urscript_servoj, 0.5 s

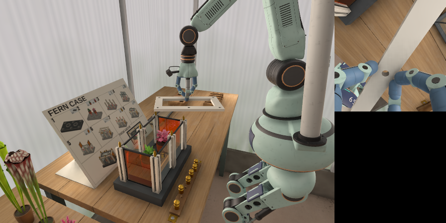R joints -17 3 122 -4 45 87, 348 102 207, 2 0 -100, 39 -92 1, 20, tips 0 -28 147, 6 12 141, -7 12 141. Torso joints 250. Base. Camera 99 879 504, 37 -83 -42, -92 -40 -2
servoj([-0.2885, 0.0561, 2.1340, -0.0768, 0.7846, 1.5107])
rq_move(219)
set_thumb([0.000, -0.028, 0.147])
set_index([0.006, 0.012, 0.141])
set_middle([-0.007, 0.012, 0.141])
set_torso([0.250])
set_base([0.000, 0.000, 0.0000])

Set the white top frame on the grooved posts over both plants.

servoj([-0.4609, 0.1697, 1.9399, -0.0924, 0.8655, 1.3117])
rq_move(245)
set_thumb([0.000, 0.000, 0.134])
set_index([0.010, -0.007, 0.137])
set_middle([-0.010, -0.007, 0.137])
set_base([0.000, 0.000, 0.0001])
